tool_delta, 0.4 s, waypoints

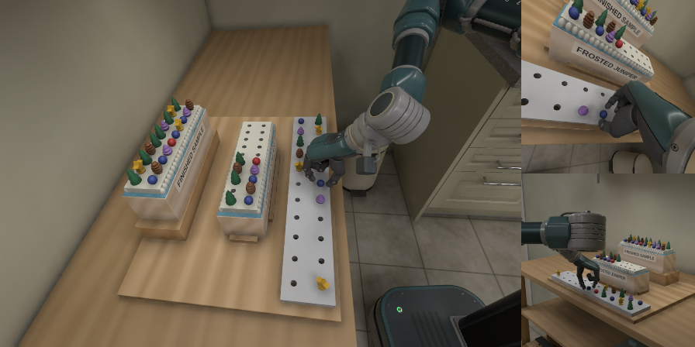R 93 470 382, -1 100 0, -89 -1 47, 14, tips 15 26 124, 15 67 126, 7 43 74, -10 40 66, -22 39 60. Camera 518, -7 75 66, 100 10 0

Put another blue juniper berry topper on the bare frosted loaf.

R500499503500500500490t500507500i500492500m500500500r499500500l500500499
